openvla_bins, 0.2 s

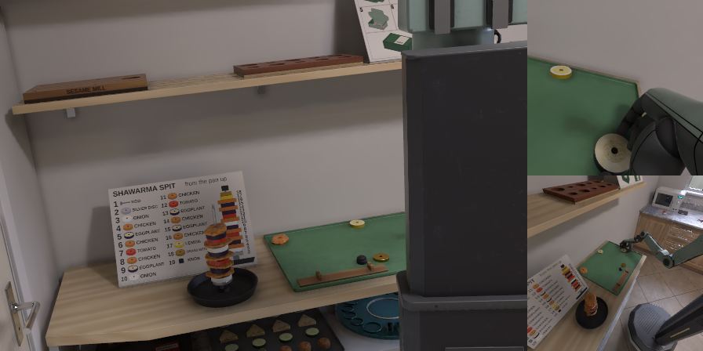R 516 191 1792, -27 91 30, 2 -30 95, 38, tips 21 17 138, 20 95 140, 8 52 90, -13 48 80. Base. Camera 1617, -9 -96 -28

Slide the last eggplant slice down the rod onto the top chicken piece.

127 131 129 128 128 128 68 128 131 125 129 125 124 128 128 128 128 128 128 128 128 128
